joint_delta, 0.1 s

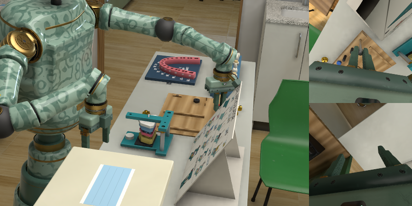R joints 52 61 -43 125 128 -136 -68, 383 -299 150, 1 0 -100, 13 99 0, 90. L joints 91 16 -89 43 120 -103 11, 634 190 125, 0 -1 -100, -75 -66 0, 13. Torso joints 362. Base. Camera 1062 -1510 974, -34 83 -44, 92 40 4

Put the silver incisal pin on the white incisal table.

R500500500500500500500500 L539507518523539431495488 B500500500
